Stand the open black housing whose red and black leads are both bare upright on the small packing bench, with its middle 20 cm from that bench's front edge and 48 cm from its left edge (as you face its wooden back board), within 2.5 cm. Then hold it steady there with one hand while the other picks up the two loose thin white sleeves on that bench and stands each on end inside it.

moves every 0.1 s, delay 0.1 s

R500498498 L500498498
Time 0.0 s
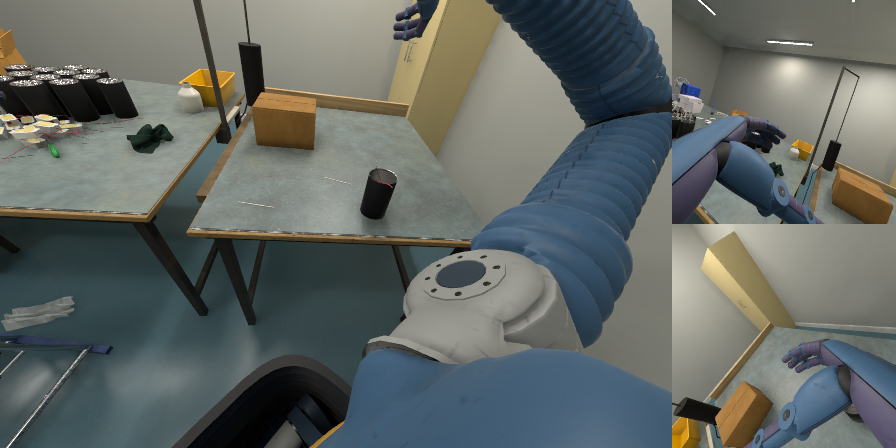C545 R519497396444533576582531547116t515473639i523611642m506611642r489611637e639521351 L384525333544532584578533447116t515527639i523389642m506389642r489389637e350615207

hold
Lr500512501
Lr499550491
Li501500500r500573464
Lr502563437
Lr502530444
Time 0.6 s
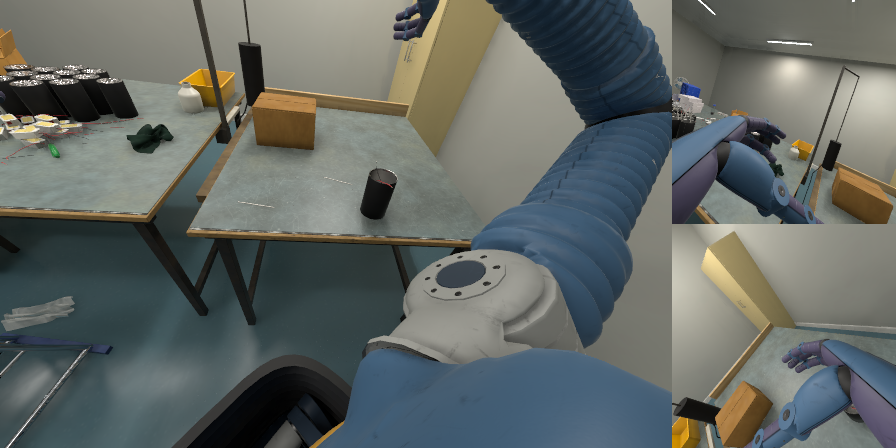C545 R519497396444533576582531547116t515473639i523611642m506611642r489611637e639521351 L384525333544532584578533447116t515527639i523389642m506389642r489438627e350615207

hold
Lr501500491
hold
R500501500500499499500t500503501i500496500m500496500r500496500e501503500 Lr500500499
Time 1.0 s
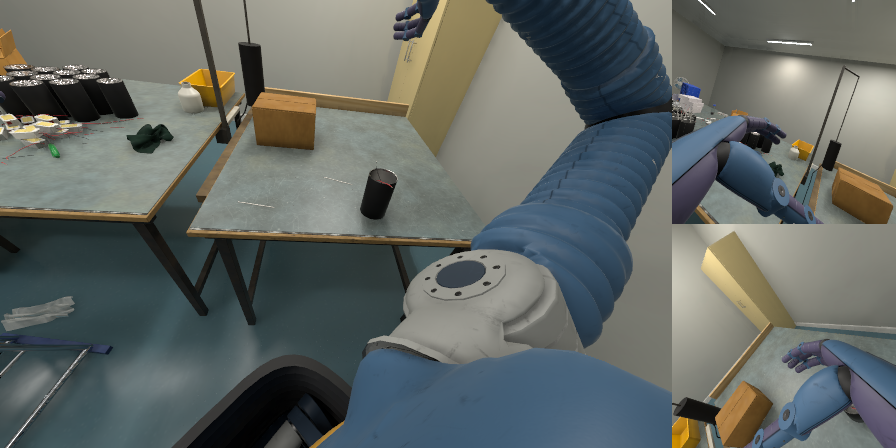C545 R519497396444533576582531547116t515473639i523611642m506611642r489611637e639521351 L384525333544532584578533447116t515527639i524389642m506389642r491468572e350615207

R500506502499498497500t500506502i500493500m500493500r500493500e503502497
R500514505498496495500t500509502i500490500m500490500r500490500e508497488
R499522509496494492500t500510501i500490500m500489500r500489500e515486476
R500530512495492489500t500509503i500489500m500489500r500489500e516486474
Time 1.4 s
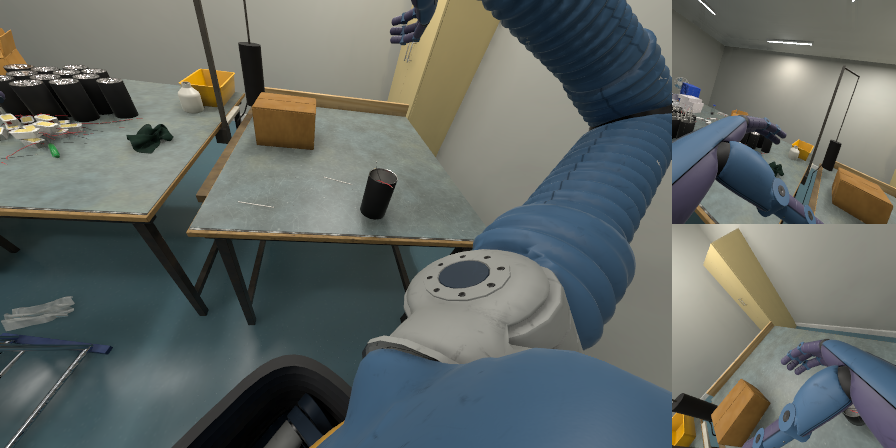C545 R519501397443536574582528550110t515479641i523604642m506604642r489605637e641521348 L384525333544532584578533447116t515527639i524389642m506389642r491468571e350615206

R501537515494491487500t500509501i500489500m500489500r500489500e512494481
R500541517494490487500t500512501i500489500m500489500r500489500 L500499499
R499542518493490486500t500513500i500489500m500489500r500489500
R499541517493490486500t500505499i500489500m500489500r500489500
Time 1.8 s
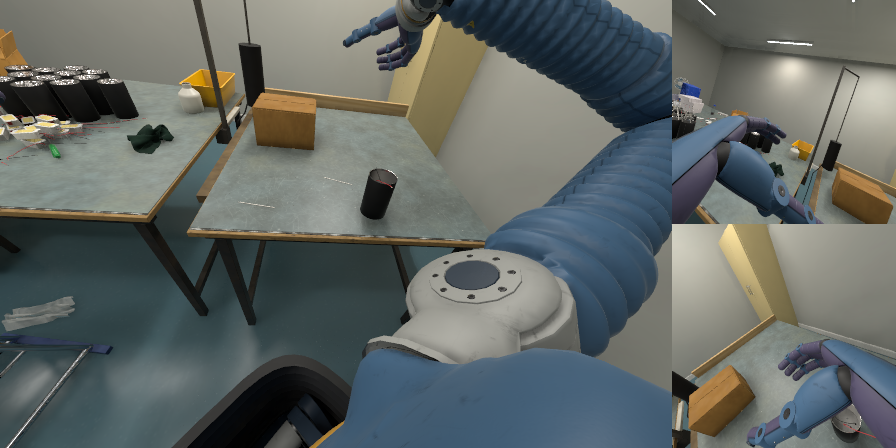C545 R518517404442552562579519558083t515492643i523590642m506590642r490590637e646517340 L384526333544532584578533447116t515527639i524389642m506389642r491468571e350615207

R499541517494490486500t500504500i500489500m500489500r500489500
R499541517494490486500t500503498i500489500m500489500r500489500
R498541517494490486500t500507499i500489500m500489500r500489500
R498541518494490486500t500506501i500489500m500489500r500489500
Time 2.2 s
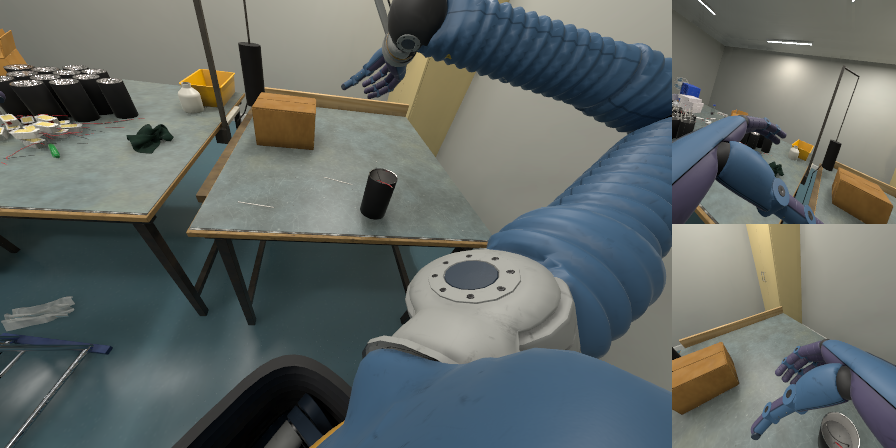C545 R518537411446570547572509569063t515498643i523576642m506576642r490576637e647516338 L384525333544532584578533447116t515527639i524389642m506389642r491468571e350615207

R498542518493490486500t500507501i500489500m500489500r500489500
R498541518493490486500t500509501i500495500m500495500r500495500e489508519
R497542517494490486500t500511501i500495500m500495500r500495500e487512522
R497542517494490486500t500512501m500497500e486513523
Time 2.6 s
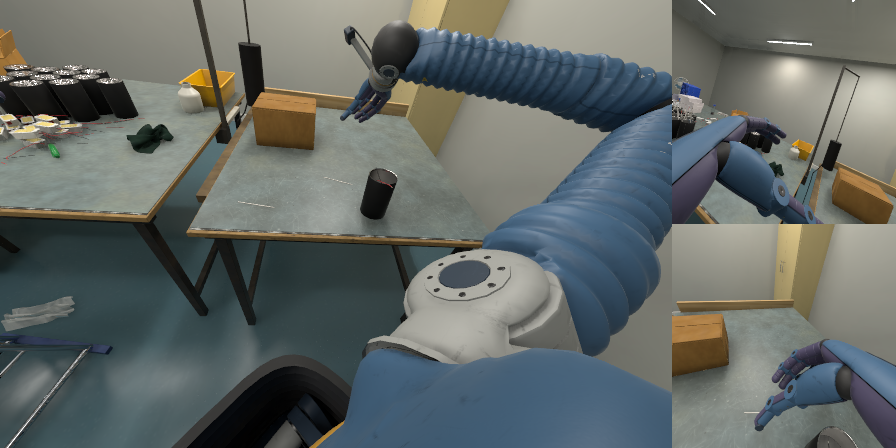C545 R518557419456584532562503578042t515506644i523563642m506563642r490563637e643516344 L384526333544532584578533447116t515527639i524389642m506389642r491468571e350615207

R497542517494490486500t500512500e485516524
R497541518494490486500t500502500i500497499
R497542518494490486500t500512500i499492497m500496498
R497542517494490487500t500501500i500501500m501500500
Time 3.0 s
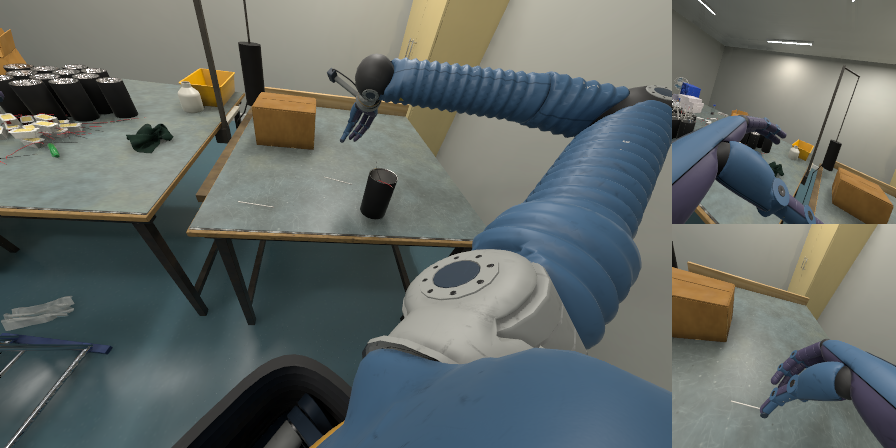C545 R517577426472594517549499587026t515519644i523560642m506560642r490561637e637522353 L384525333544532584578533447116t515527639i524389642m506389642r491468571e350615206

R497540515495491488500i500501501m501500500
R497538513496493490500t500499500i501505502m500502501
R498536510497494492500
R499534509498495493500i500501500
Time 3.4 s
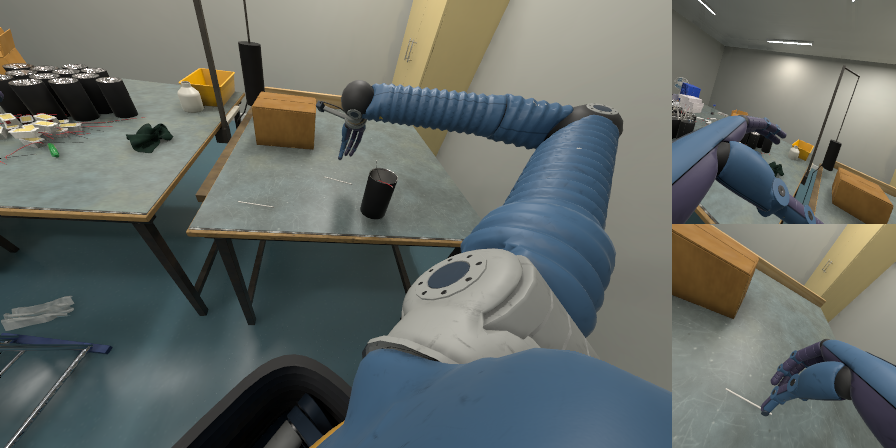C545 R517593432486599507538499593023t515521645i523559642m507559642r490561637e631534362 L384525332544532584578533447116t515527639i524389642m506389642r491468571e350615206

R499532508498496494500
R498530506498496495500
R499526505498497496500
R499519504499498497500
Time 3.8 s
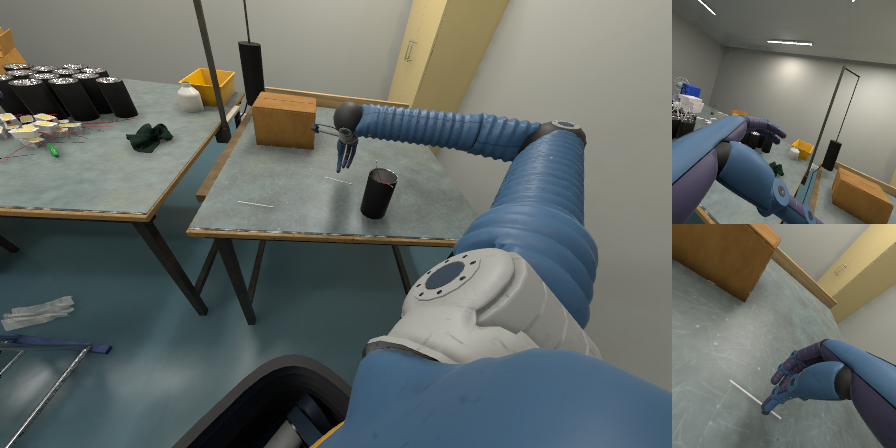C545 R517610437496600501530500595022t515523645i523560642m506560642r490561637e627544367 L384525332544532584578533447116t515527639i524389642m506389642r491468571e350615206

R499512502500498498500
R500505500
hold
hold
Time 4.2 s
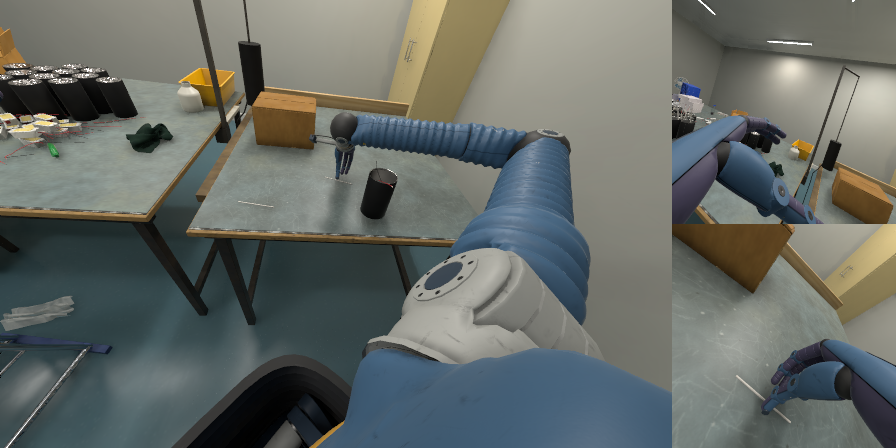C545 R517617438500600500527500596022t515523645i523560642m506560642r490561637e625548369 L384525332544532584578533447116t515527639i524389642m506389642r491468571e350615206

R500498499
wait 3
R501495498
hold
hold
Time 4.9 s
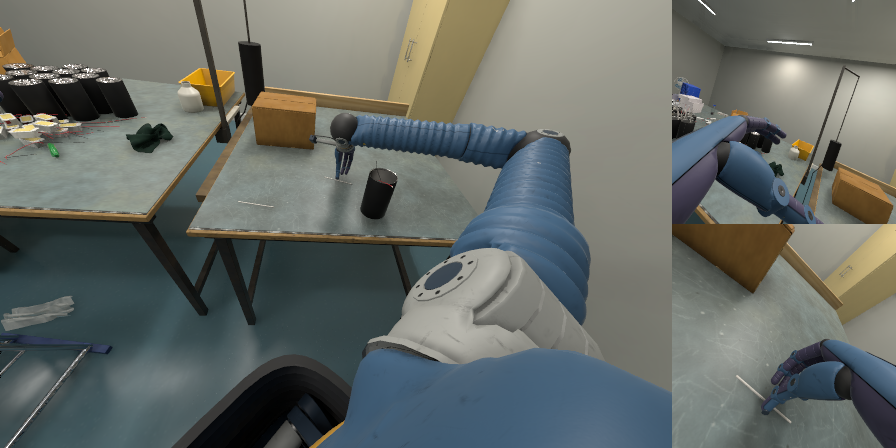C545 R517617438500600500528500596022t515523645i523560642m506560642r490561637e626548369 L384525332544532584578533447116t515527639i524389642m506389642r491468571e350615206

hold
hold
R500499498
R500501498500500499500
R500502498
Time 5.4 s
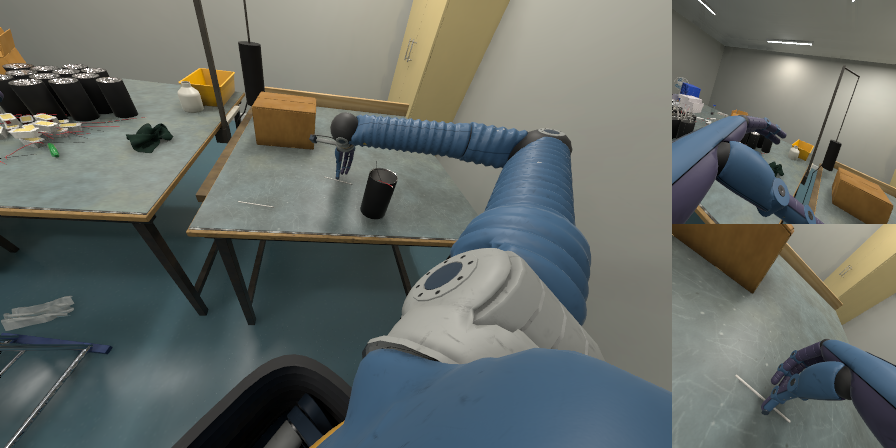C545 R517617438500600500528500596022t515523645i523560642m506560642r490561637e626548369 L384525332544532584578533447116t515527639i524389642m506389642r491468571e350615206

R500502498
R500502497
R500502497
R501502498
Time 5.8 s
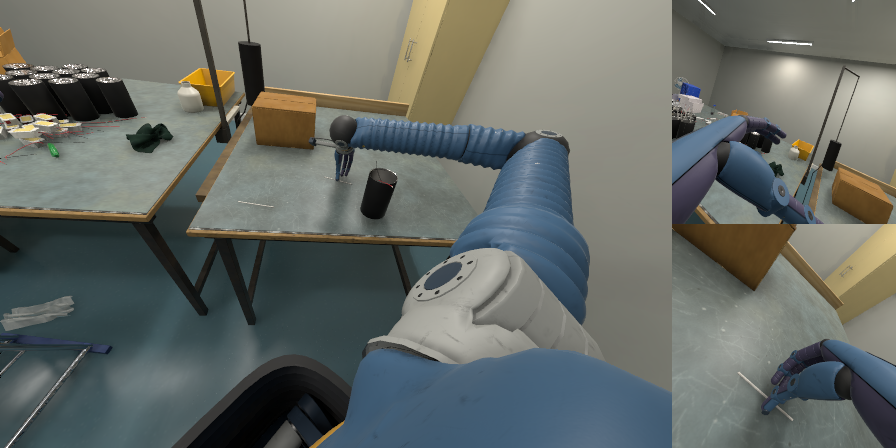C545 R517619437500600500528500596022t515523645i523560642m506560642r490561637e625549369 L384525332544532584578533447116t515527639i524389642m506389642r491468571e350615206

R500502499
R500502499
R500502499
R500501499
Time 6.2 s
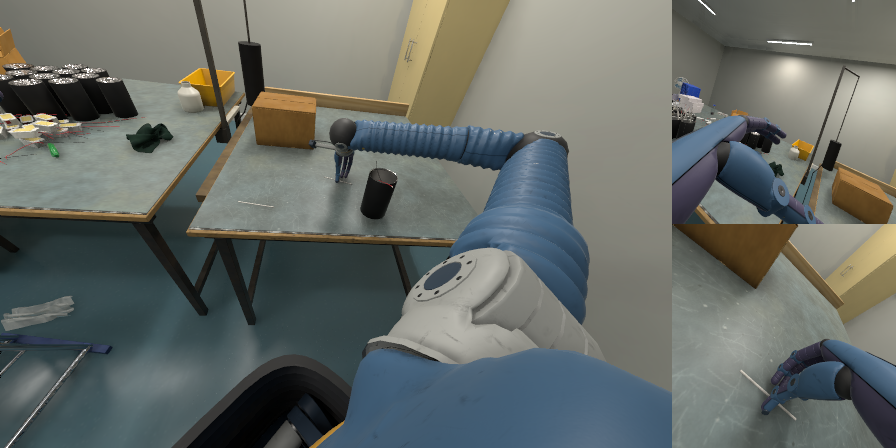C545 R517621437500600500528500596022t515523645i523560642m506560642r490561637e625549369 L384525332544532584578533447116t515527639i524389642m506389642r491468571e350615206

R500501498
R500501498
R501502499
R500498499
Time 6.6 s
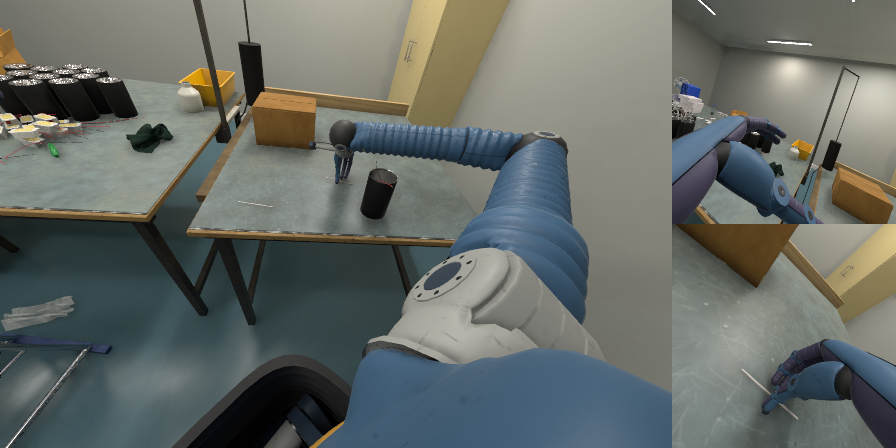C545 R517622437500600500528500596022t515523645i523560642m506560642r490561637e625550369 L384525332544532584578533447116t515527639i524389642m506389642r491468571e350615206

hold
Rt499500500
hold
hold
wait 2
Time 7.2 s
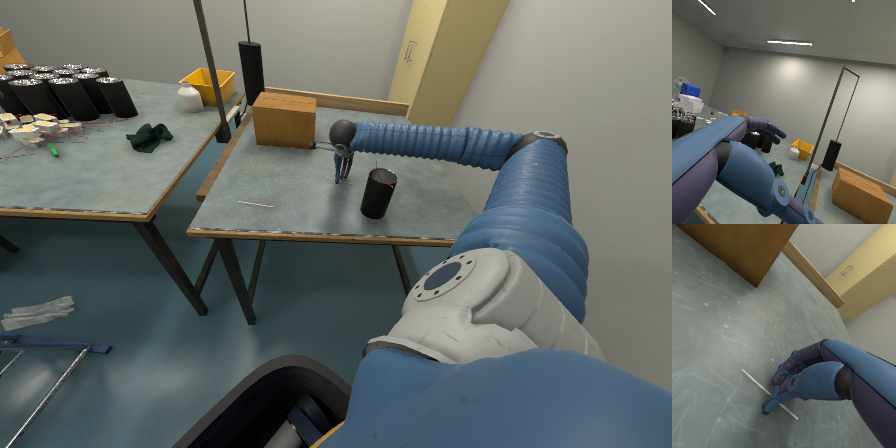C545 R517622437500600500528500596022t515523645i523560642m506560642r490561637e625550369 L384525332544532584578533447116t515527639i524389642m506389642r491468571e350615206

R501499499t500503500i500496500m500496500r500496500
Rt500504500i500495500m500495500r500495500
Ri500495500m500495500r500495500
Rt500505500i500495500m500495500r500495500
Ri500495500m500495500r500495500
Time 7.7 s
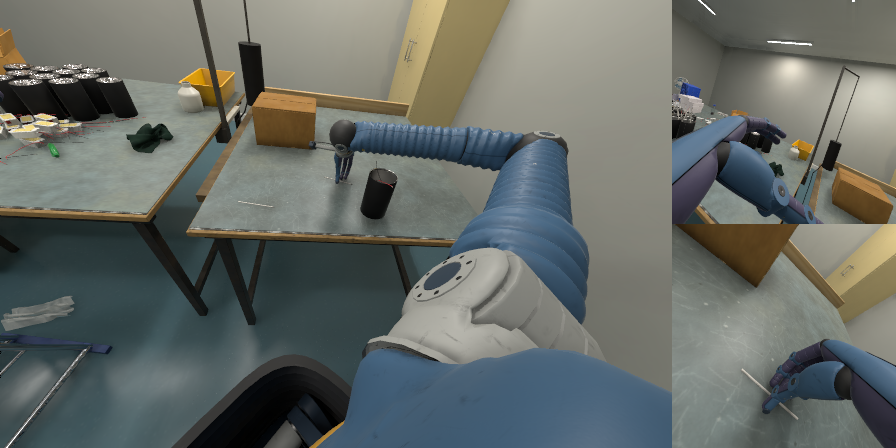C545 R517622437500600500528500596016t515524644i523555642m506555642r490556638e625549369 L384525332544532584578533447116t515527639i524389642m506389642r491468571e350615206

R500499499i500495500m500495500r500495500
R498499497500499500500t500505500i500495500m500495500r500495500
R495499494500497500500i500495500m500495500r500495500
R489499489500494500500t500505500i500495500m500496500r500495500
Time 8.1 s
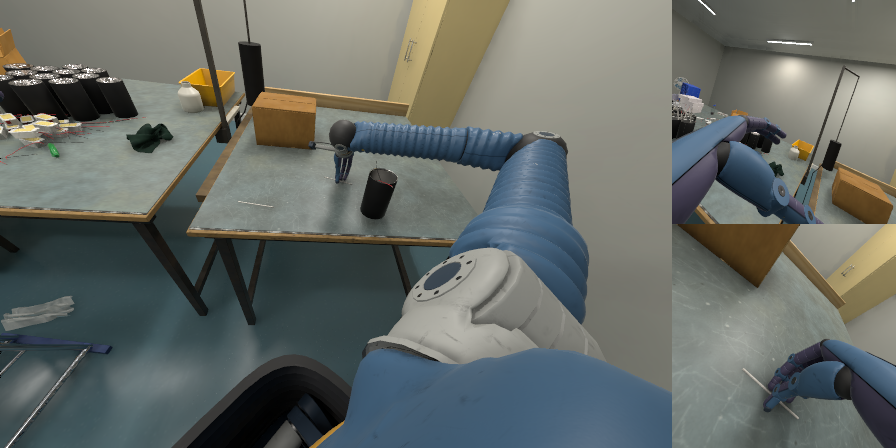C545 R516622437500600500527500596006t514528644i523549642m506549642r490550638e625550369 L384525332544532584578533447116t515527639i524389642m506389642r491468571e350615206

R485499485500492500500t501504500i500499500m500499500
R481499482500490500500t501503499i500501500m500501500
R478499480501488500500t501503499
R477499478501487500500t501504499
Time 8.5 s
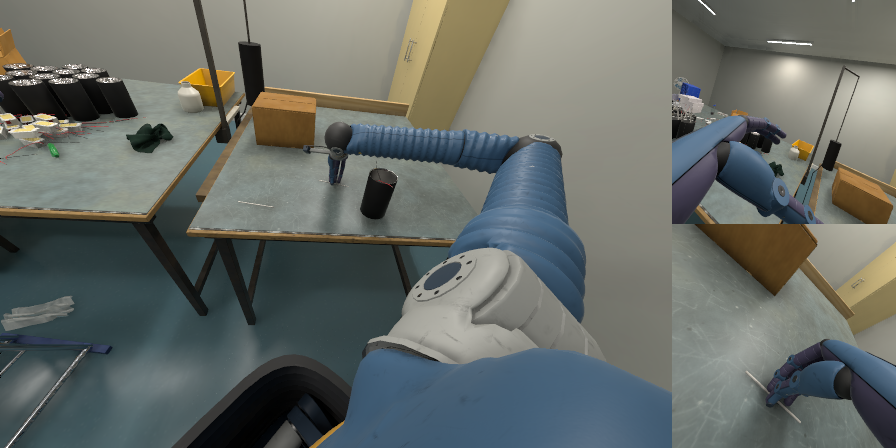C545 R510622431501600500514500599000t514534644i523547642m506547642r490545638e624552370 L384525332544532584578533447116t515527639i524389642m506389642r491468571e350615206

R477499478500487500500t501501500i500498499m500499499r500498500
R476499478499487501500t501505500i499496498m500497499r500496500
R476499478500487501500i499495498
R476499478500487500500
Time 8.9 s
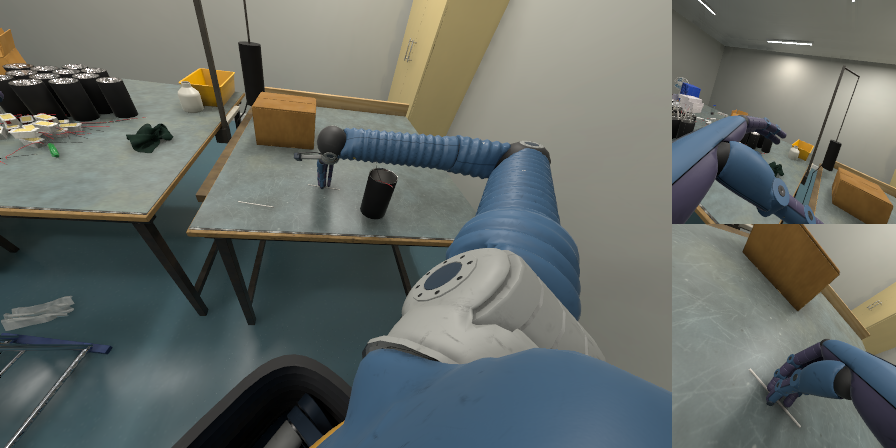C545 R501622423501600500498500600000t515535643i523547642m506547642r490544638e622557371 L384525332544532584578533447116t515527639i524389642m506389642r491468571e350615206

R477499479500488500500
R479499480500489501500
R483499483500490501500t501506500i499496499m500497499
R488499487500493500500
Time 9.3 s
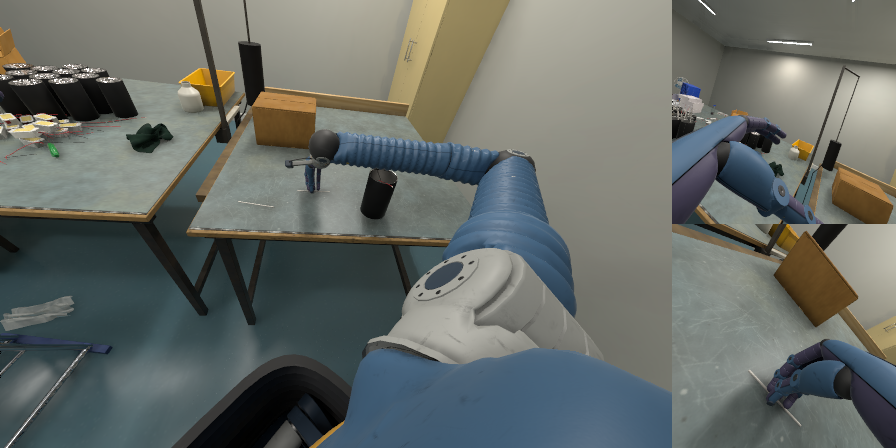C545 R491622415500600500479500598000t515535644i523546642m506547642r490541638e619563373 L384525332544532584578533447116t515527639i524389642m506389642r491468571e350615206

R492499491500495500500
R495499495
R498499497
hold
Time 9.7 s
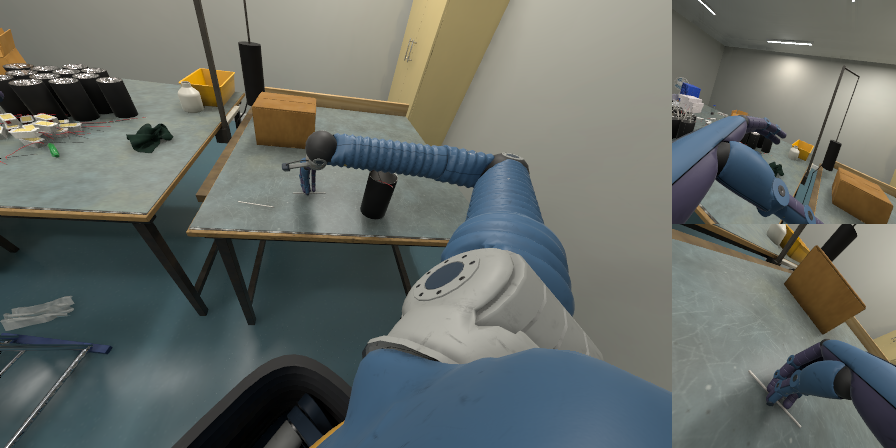C545 R488622412500600500473500596000t514535644i523546642m506546642r490541638e618566374 L384525332544532584578533447116t515527639i524389642m506389642r491468571e350615206

hold
R500498498t501505500i500497499m500498499
R500497498t500502500i500499500m500499500
Rt500499500i500501500m500501500
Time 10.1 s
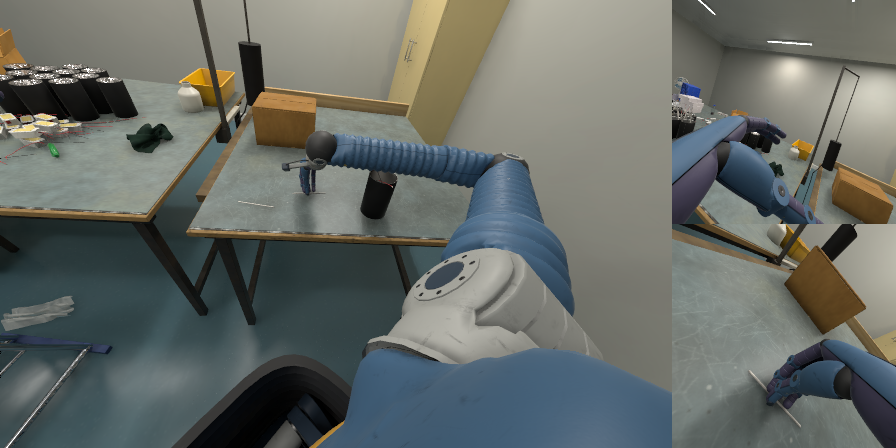C545 R488622412500600500473500596000t515535644i523546642m506546642r490541638e618566374 L384525332544532584578533447116t515527639i524389642m506389642r491468571e350615206

R500496499r500501500
R500493499t500499500i500501500m500501500r500502500
R500489499t500496501i500505500m500506500r500507500
R502483499500500502500t500492501i500508500m500509500r500509499
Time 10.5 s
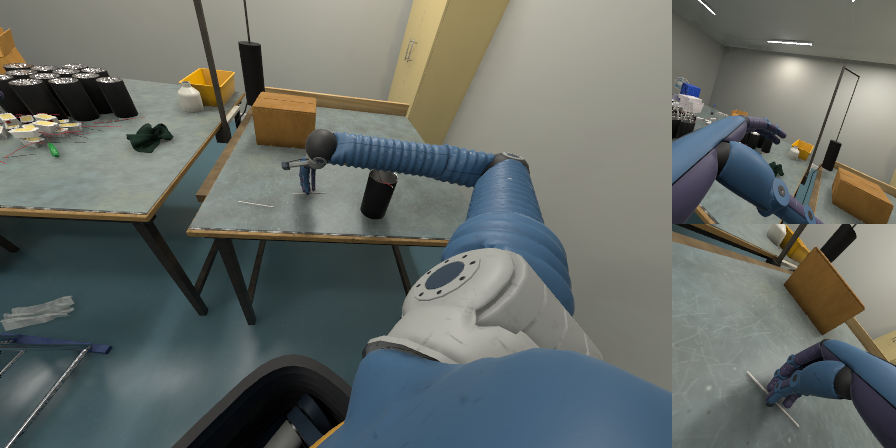C545 R488620412500600500473500596000t514534644i523547642m506547643r490543638e618566374 L384525332544532584578533447116t515527639i524389642m506389642r491468571e350615206

R505477498500500505500t500489501i500511500m500511500r500514500
R510471497500501509500t500488500i500511500m500511500r500515500
R513467497499502513500t500488500i500511500m500511500r500514501
R516465496499502516500t500488499i500511500m500511500r500511500e529427472
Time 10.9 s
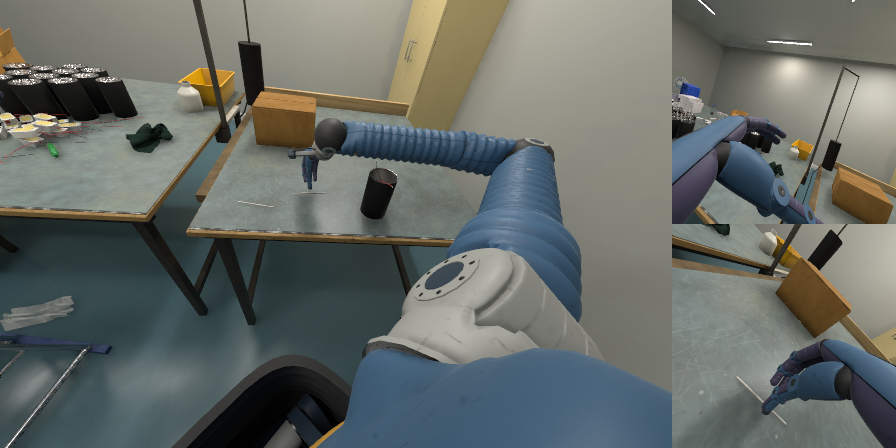C545 R490611411491600500474497596024t514521645i523560642m506561642r490559637e623555371 L384525332544532584578533447116t515527639i524389642m506389642r491468571e350615206

R518466496500502518500t500488499i500511500m500511500r500512500e527429465
R519466496500503519500t500488499i500511500m500511500r500512500e527441461
R520467496499503519500t500489499i500511500m500511500r500513500e525453459
R520467496499503519500t501489498i500511500m500511500r500512500
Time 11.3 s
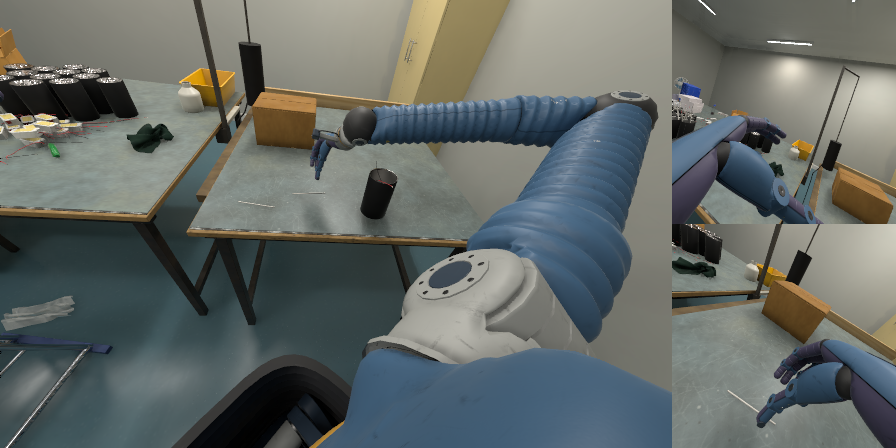C545 R496596410465594501479491597052t514507644i523574642m506575642r490574638e635525356 L384525332544532584578533447116t515527639i524389642m506389642r491468571e350615206

R520468496499503519500t501489498i500511500m500511500r500511500
R519467496499502519500t500489498i500511500m499511500r500511500
R519468495500502519500t500489502i500511500m499511500r500511500
R520470495500502518500t500490500i500511500m500511500r500511500
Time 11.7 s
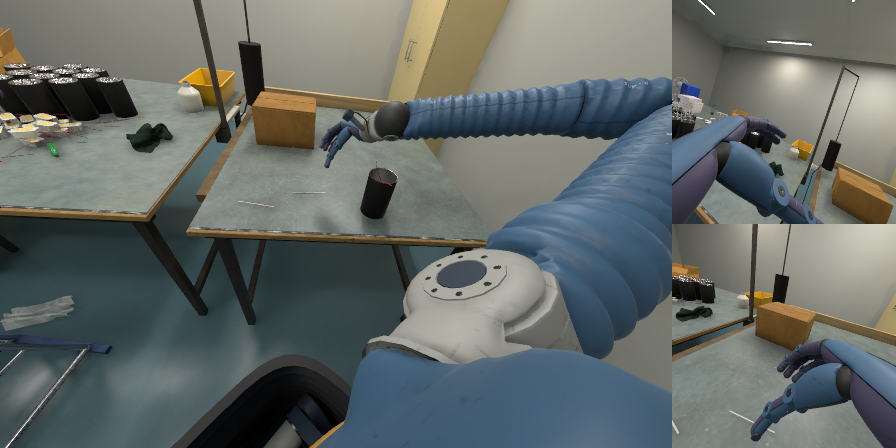C545 R503582409441580502486487598080t515493642i523588642m506589642r490589638e645511338 L384525333544532584578533447116t515527639i524389642m506389642r491468571e350615207

R523473494499502516500t500491500i500511500m500511500r500511500
R530477493499502513500t500488497i500511500m500511500r500511500
R537482491500502510500t500488496i500511499m500511499r500511500
R544487489500501507500t500489496i500511499m500510499r500510500
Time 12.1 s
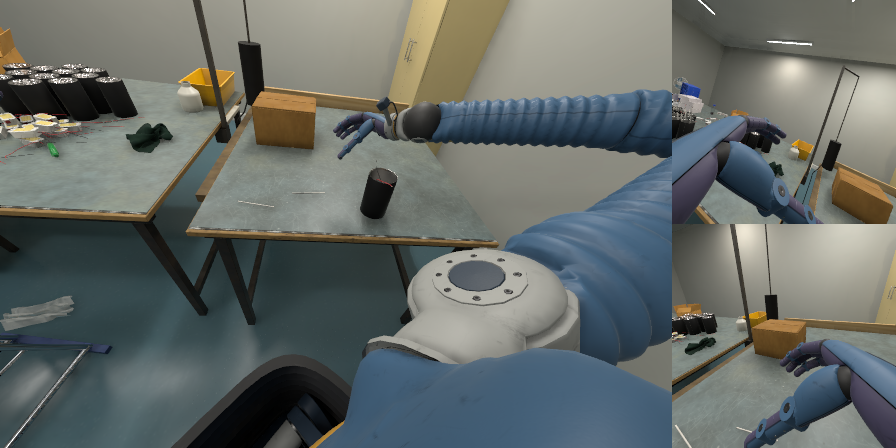C545 R511572407426567503491485599102t515484643i523600643m506601643r490601638e655511320 L384525333544532584578533447116t515527639i524389642m506389642r491468571e350615207

R548491487500500504500i500507500
R551493487500500503500m500503500
R552494487500500503500
R552494487500500502500
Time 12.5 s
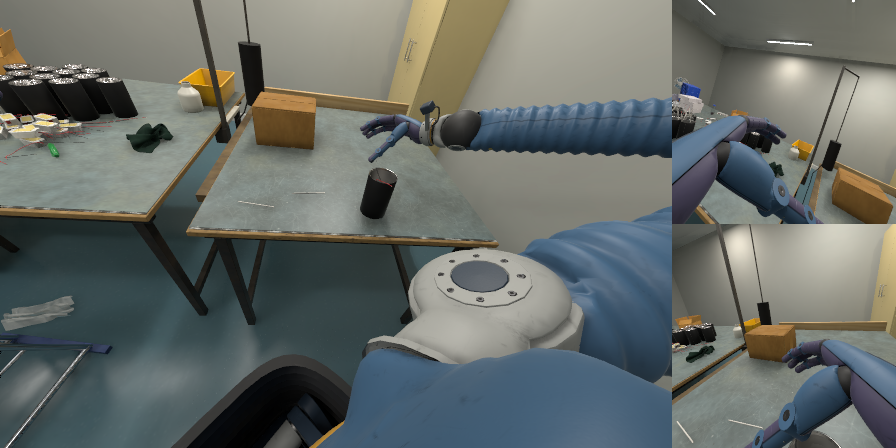C545 R534568402420560504494484599116t515473639i523611642m506611642r489611638e660502297 L384525333544532584578533447116t515527639i524389642m506389642r491468571e349615207

R551495488500501502500
R548501489500501502500e493479470
R543509490499500502500e497490479
R537520493e503504491
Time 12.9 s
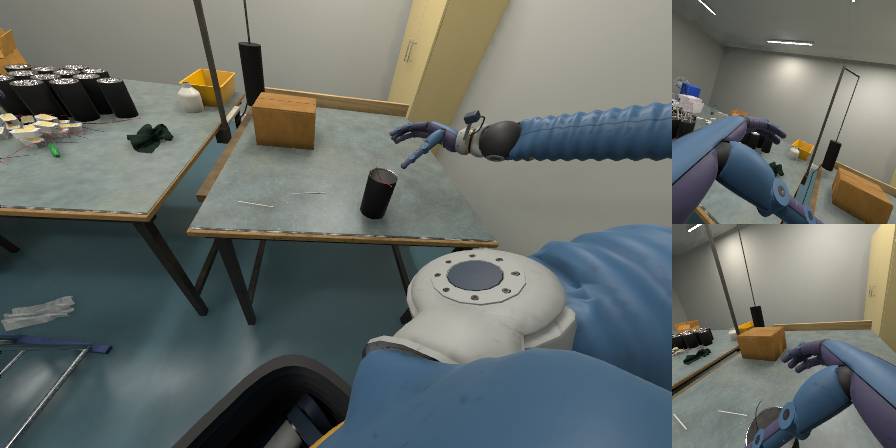C545 R555568397418557506495484599116t515473639i523611642m506611642r489611638e657490279 L384525333544532584578533447116t515527639i524389642m506389642r491468571e350615207

R530531496500500501500e509517500
R521539498e513528506
R513542499e514534510
R506538499e513533511
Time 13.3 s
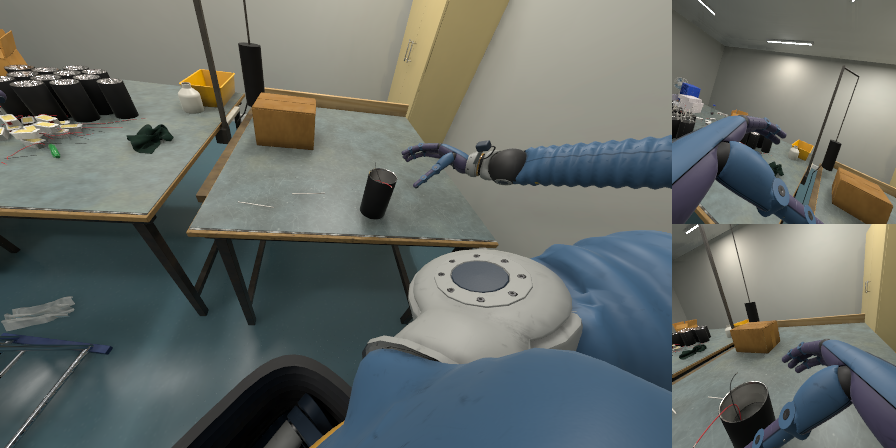C545 R567583396417556505496484599116t515473639i523611642m506611642r489611638e660496276 L384525333544532584578533447116t515527639i524389642m506389642r491468571e349615207

R502530499e511528510
R498520498e508522509
R497511498e505515506
R497504499e502508505
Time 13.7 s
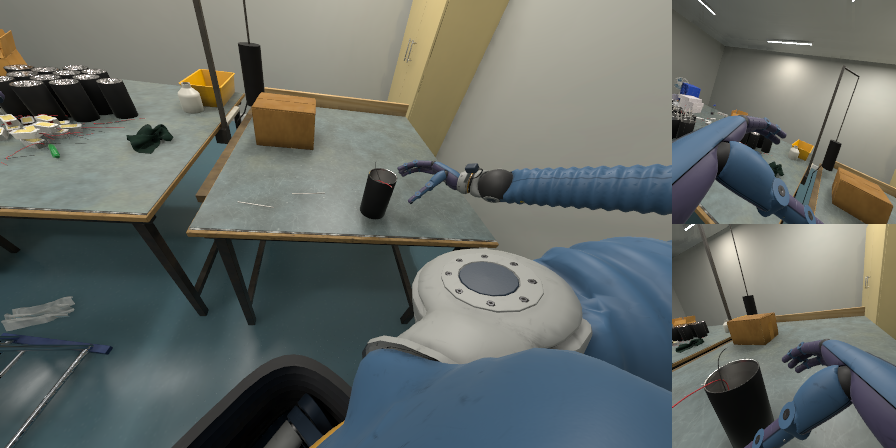C545 R567595396417556505495484599116t515473639i523611642m506611642r489611638e665509279 L384525333544532584578533447116t515527639i524389642m506389642r491468571e349615207

Re500503504
R500498499
hold
hold
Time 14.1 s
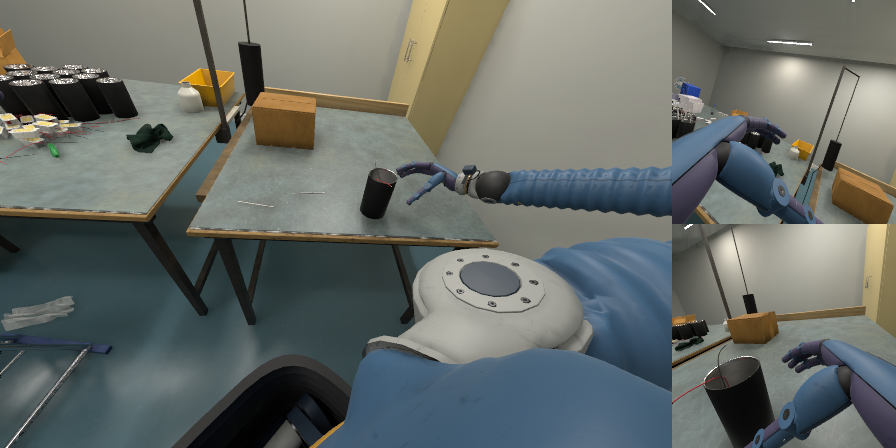C545 R567596396418556505495484599116t515473639i523611642m506611642r489611638e666510280 L384525333544532584578533447116t515527639i524389642m506389642r491468571e349615207

hold
R497500499t500504502i500497500m500496500r500497500
R493503499i500498500m500498500r500495500
R488506499t500513505i499493502m500496501r500496500
R483509500t500501500i500499500m500498500r500499500
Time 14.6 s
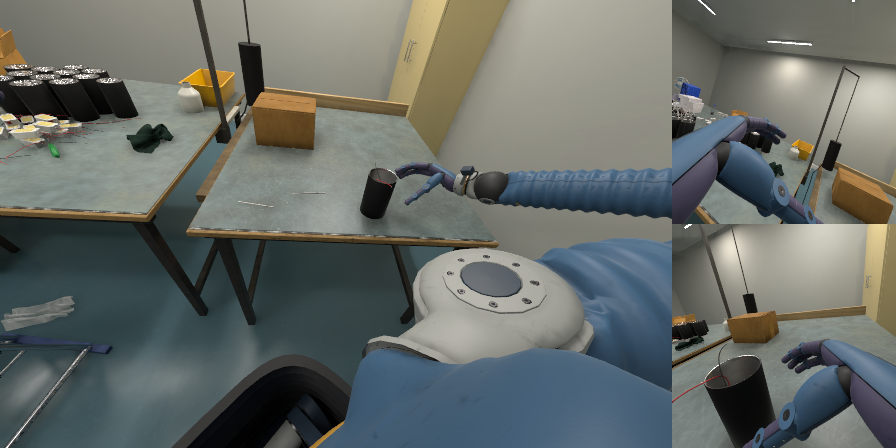C545 R565597396418556505495484599116t515476640i523609642m506608642r490609638e666512280 L384525333544532584578533447116t515527639i524389642m506389642r491468571e349615207

R478513500500500499500t500499500i500498500r500499500
R475515500
R476513500
R480511500500500500500
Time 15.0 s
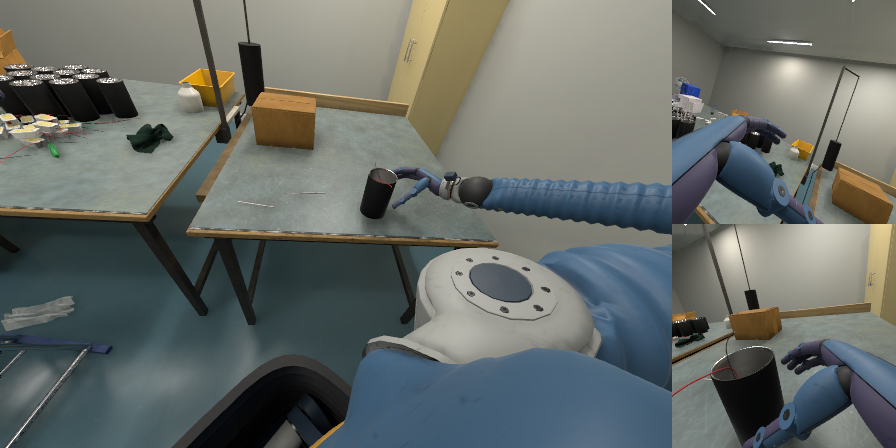C545 R557603397418557505495484599113t515477640i523606643m506606642r490607638e669526284 L384525333544532584578533447116t515527639i524389642m506389642r491468571e349615207

R486508499
R491504498
R496501498
hold
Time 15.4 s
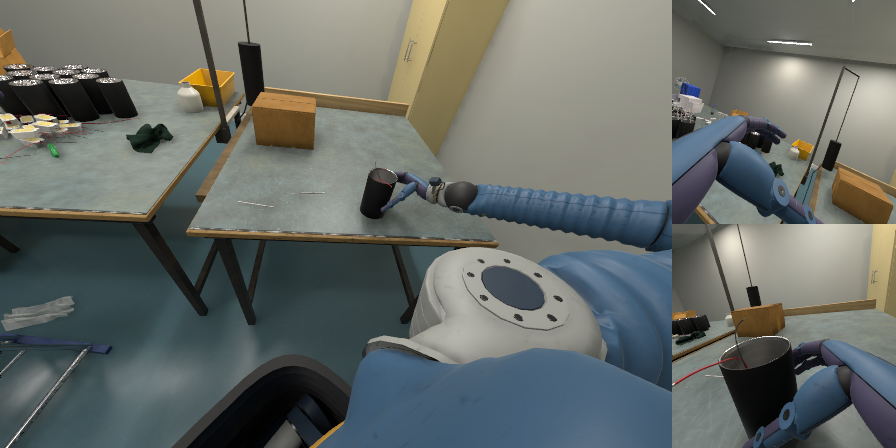C545 R550608397418557505495485599114t515477640i523606643m506606642r490606638e671537287 L384525333544532584578533447116t515527639i524389642m506389642r491468571e349615207

hold
hold
Rt500505501i500498499m500496500r500497500
Rt500509501i500495499m500493500r500494500
Rt500510503i500492500m500490501r500491500
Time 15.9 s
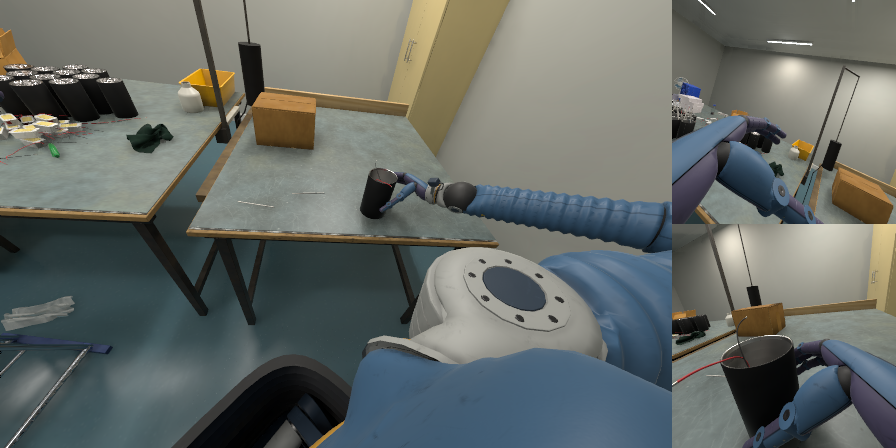C545 R550608397418557505495485599109t515480641i523604642m506604642r490605638e671538287 L384525333544532584578533447116t515527639i524389642m506389642r491468571e349615207

Rt500509501i500490500m500489500r500489500
Rt500510500i500489500m500489500r500489500
Rt500509500i500489500m500489500r500489500
Rt500496501i500495500m500489500r500489500
